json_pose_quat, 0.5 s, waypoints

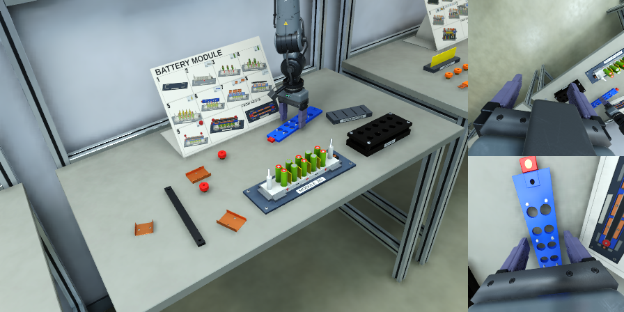R 54 -540 25, -1 0 -100, -44 -90 0, 70. L 318 -39 348, 0 0 -100, 0 -100 0, 94. Base. Camera 1215 -317 747, -75 -30 -59, -31 95 -8
{"right": {"position": [0.054, -0.540, 0.025], "rotation": [0.000, -0.974, 0.228, 0.003], "gripper": 0.070}, "left": {"position": [0.318, -0.039, 0.348], "rotation": [0.000, -1.000, 0.000, 0.000], "gripper": 0.094}, "base": [0.000, 0.000, 0.000]}

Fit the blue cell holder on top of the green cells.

{"right": {"position": [0.054, -0.539, 0.016]}}
